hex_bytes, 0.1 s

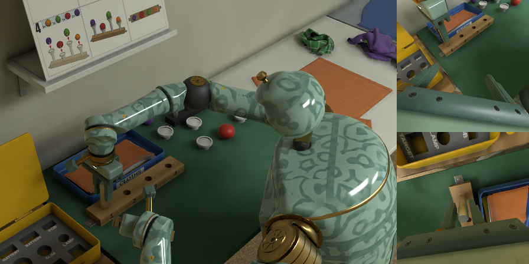R -176 1090 1142, 1 100 0, -74 0 67, 30. L -65 1038 976, -18 68 71, 97 26 -1, 110. Base. Camera 1172, 4 60 80, 100 -7 0

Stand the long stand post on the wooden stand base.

8017F57DA7F8808802A2B800800800800800800000800800800
